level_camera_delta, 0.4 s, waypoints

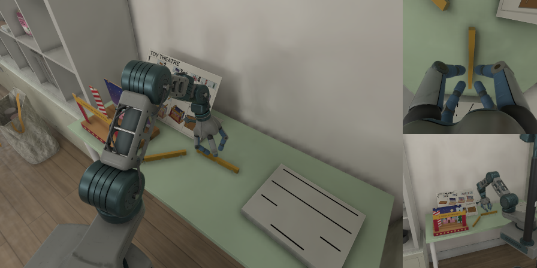R 53 737 645, 26 95 -17, 95 -23 21, 35, tips 0 -27 157, 27 0 158, 0 27 157, -27 0 158. Base. Camera 809, 0 71 71, 100 0 0

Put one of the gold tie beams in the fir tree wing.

R514548492500502501499i500500500m500500500r500500500 B500500500
